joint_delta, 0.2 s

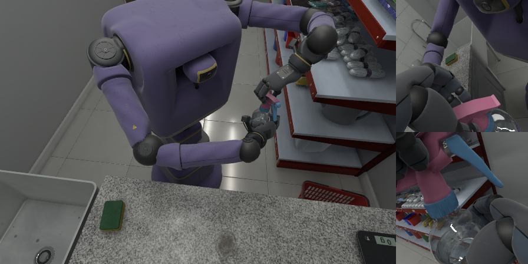R joints 65 13 -72 75 122 -55 1, 413 102 181, -75 47 -47, 52 85 2, 58, tips 17 5 106, 26 79 107, 7 79 107. L joints 93 38 -74 101 117 -78 -40, 414 102 297, 0 1 -100, 26 97 1, 28, tips 17 -18 105, 26 -62 106, 7 -62 106. Torso joints 433. Camera 671 -374 774, -48 35 -80, 61 79 -1

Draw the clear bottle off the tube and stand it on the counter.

R500500500500500500500485t503539492i500470493m500483498 L499499500500499501500493t500498500i500505500m500505500
